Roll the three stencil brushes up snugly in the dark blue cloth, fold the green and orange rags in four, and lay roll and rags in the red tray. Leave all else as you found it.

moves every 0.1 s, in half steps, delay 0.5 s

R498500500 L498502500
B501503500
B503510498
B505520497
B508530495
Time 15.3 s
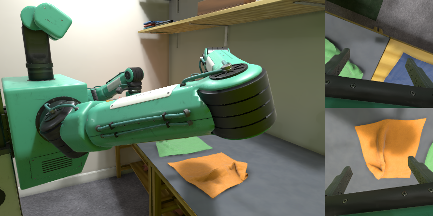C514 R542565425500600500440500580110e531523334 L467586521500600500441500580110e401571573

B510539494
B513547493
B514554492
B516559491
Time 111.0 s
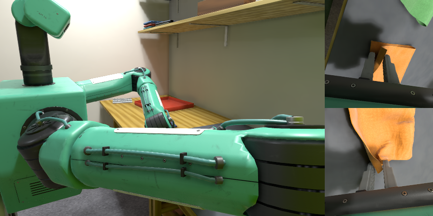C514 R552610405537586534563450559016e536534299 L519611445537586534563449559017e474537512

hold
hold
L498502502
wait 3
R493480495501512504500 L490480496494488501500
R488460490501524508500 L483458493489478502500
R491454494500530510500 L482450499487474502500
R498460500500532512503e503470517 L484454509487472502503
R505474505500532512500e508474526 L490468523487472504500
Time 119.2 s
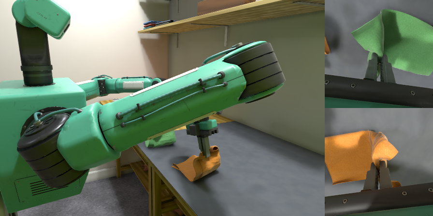C514 R538596435517596479562473426005e543514359 L503597503510596475466526590007e413552556

hold
R498502498
R499504496 L499500496
hold
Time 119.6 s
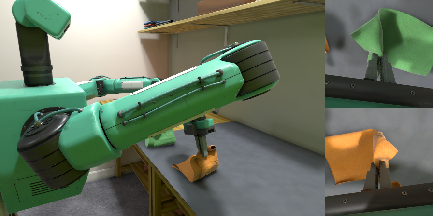C514 R538596435517596479562472427005e543514360 L503597504510596474466528590007e412552556

hold
hold
R493506507493500493500 L494506509492500497500
R487510516484500485500 L488512520481500493500
R479514527479500482500 L482518533473500491500
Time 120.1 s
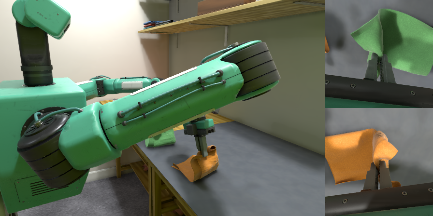C514 R538596435517596479562473427005e543514360 L503597503510596474466528590007e412552556

R475516528475500479500 L481518539469500489500
R475518528475500478500 L483518540469498489500
R475516528475500478500 L481518537469498489500e445518503
R475516528473500477500 L481516537468500486500
R475518528475500479500 L483516540470500487500
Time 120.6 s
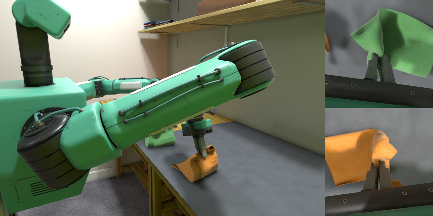C514 R537597437522594474560465428005e542513367 L502598505513594468467534588007e408554557

R475522528481500482500 L483522540475500490500
R475526526486500487500 L484524536481500493500
R478528521491500492500 L487526526
R485526516496500497516 L490524521498500500517
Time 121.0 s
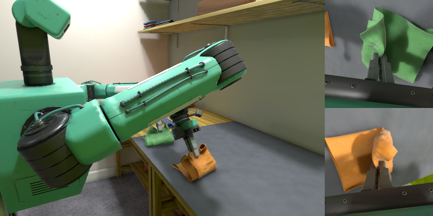C514 R531601444538581455552441438005e533514393 L497602515521581445471559575004e391560558

R492516509 L494514509
R496504501 L498502502
hold
hold
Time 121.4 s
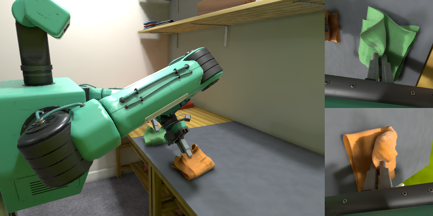C514 R526606450547568444544427448005e525519408 L493607524526568432476573564004e385564557

hold
hold
hold
R501500496 L501500496
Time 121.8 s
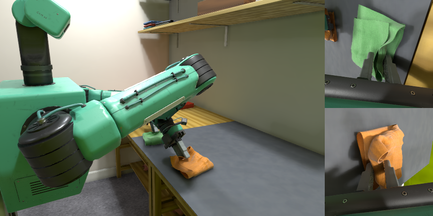C514 R524608452548568444543426448021e524521410 L492609526526568432476573564021e385565557

hold
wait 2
R498500498507500505503 L498498498508500503503
R501498496514500513509 L499496496517500507509
R501496494521500518500 L501494494527500509500
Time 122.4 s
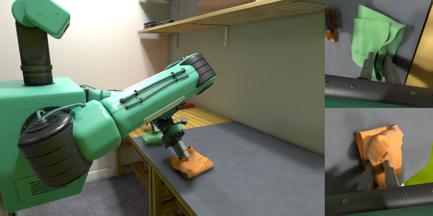C514 R525608452548568444543426448021e525521410 L493609526526568432475573564021e385565557

R501496496527500521505 L499496496531500511505
R500494498528500523500 L498494498532500512500
R500494498528500523506e533492437 L498494498534500512506e528474505
R498494498528500523500 L498492498534500514500
R498492498528500523505 L498492498534500514505
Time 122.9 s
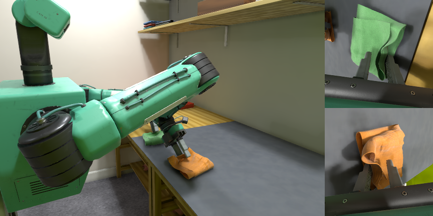C514 R525607452543574449548433443030e529519403 L493608526524575438473567570030e386563558

R500492498527500523500 L498492498534500512500
R500492498527500523505 L498490498534500512506
R498492498528500523500 L498490500532500514500
R498492498527500521503 L500490500530500513500
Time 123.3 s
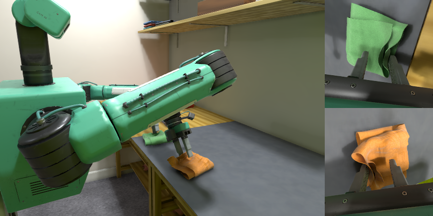C514 R525606452529589466557455431041e536518389 L493607526516589458468545584041e391558558

R500494498521500518500 L500492498527500511500
R498496500516500513500 L498496498519500507500
R498498500 L498498500510500504500
L498500500504502501503
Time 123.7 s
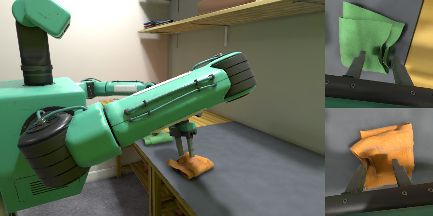C514 R525604452512598485563481425051e543521374 L492605526507598483465519592052e399554558

R498500500500500500500
L498500498500500500500
hold
hold
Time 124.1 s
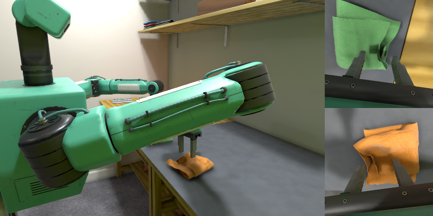C514 R525602452501600499564499423054e546524366 L493603526500600499464502593052e404552558

L498502498
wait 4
R498502498
hold
hold
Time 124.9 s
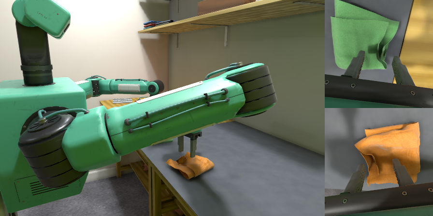C514 R524602452500600500564500423054e546524365 L493603526500600500464500593055e404552558

hold
R492520499496506497500 L496520497496500497500
R488540498494512497500 L493538495492500497500e487508502
R490544498494510497500 L492544497492500497500
R494540497496508497500 L496536497
R494534497498504498500 L496532497498500500500
R498528498500502498492 L498528498498500500491
R501516496 L501516496
R503508492500500500489 L501508492500500500483
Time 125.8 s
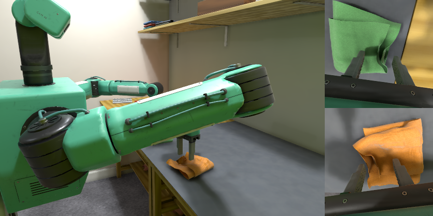C514 R523607452502600497560497420054e546526369 L492608526501600497464504593055e402554558

R504508490 L504508489
R504508490498500500491 L504506489500500500491
R506508489 L504506487498500500500
R506508489500500500492 L502508488498500500493
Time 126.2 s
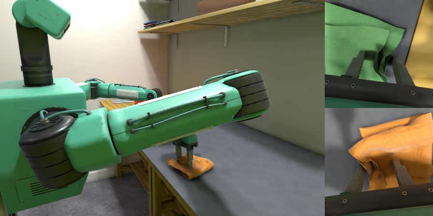C514 R522613452503600496558495418047e546528371 L491614526502600495464506593048e401556558

R506508487498500500500 L502506488
R506508489498500500492 L502508488500500500492
R506508487e501496494 L504508487498500500500
R506508487500500500493 L504508487498500500492
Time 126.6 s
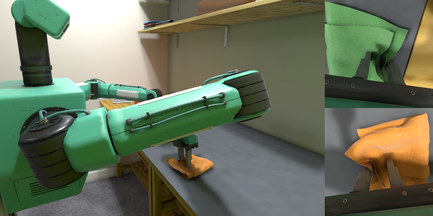C514 R523613451504600495558494418029e546528370 L492614524502600495464506593029e402556558

R509508483496500497493 L505508483496500499492
R511508482496498497495 L506508479496500499494
R509508485498498498495 L505508483496500499494
R506508489498500500500 L504508487498502500494
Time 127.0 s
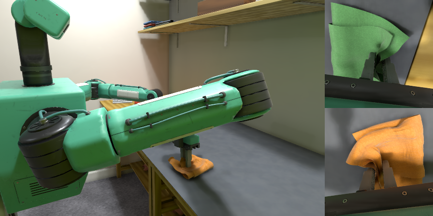C514 R524613449504600494558493419014e546528369 L493614522503600493464507593016e403556558

hold
hold
R506492489504500503500 L502490488504500501500
R509474485509500506500 L505472483510500504500
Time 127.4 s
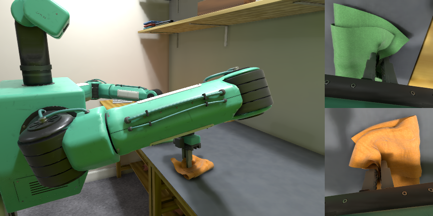C514 R526613448505600493558491419008e546527368 L493614520504600491464509593012e404556557

R509464483511500506500 L505462481513500506495
R506466487511500506500 L502464486511500504500
R501478492 L499478494508500501500
L498492498
